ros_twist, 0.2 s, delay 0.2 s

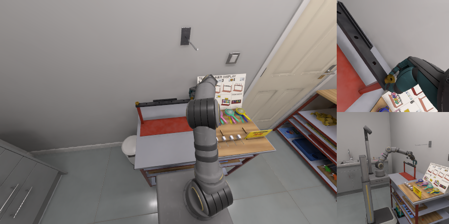R 592 -98 1049, 0 0 -100, 98 20 0, 11, tips 9 21 104, 15 53 105, 5 36 61. Base. Head -8 47. Camera 19 147 1554, 67 -9 -73, -14 -99 0

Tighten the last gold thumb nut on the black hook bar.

twist: {linear: {x: 0.000, y: 0.000, z: 0.000}, angular: {x: 0.00, y: 0.00, z: 0.00}}
gripper: {position: 0.018}
thumb: {thumb_x: -0.006, thumb_y: -0.018, thumb_z: 0.001}
index: {index_x: 0.004, index_y: 0.019, index_z: 0.000}
middle: {middle_x: 0.000, middle_y: 0.000, middle_z: 0.000}
cmd_vel: {linear: {x: 0.000, y: 0.000}, angular: {z: 0.00}}
head: {pan: 0.00, tilt: 0.00}
